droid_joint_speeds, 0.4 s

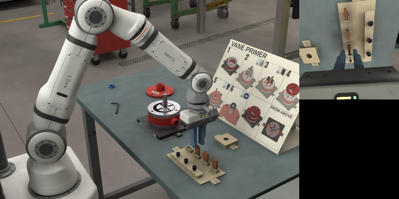R joints 16 21 113 -1 46 72, 511 -127 914, -1 -1 -100, -100 -5 1, 20. Torso joints 439. Camera -119 -1048 1632, 40 80 -45, 88 -47 -4

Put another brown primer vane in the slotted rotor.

[0.00, 0.02, 0.01, 0.00, -0.04, 0.00, 0.82, 0.000]
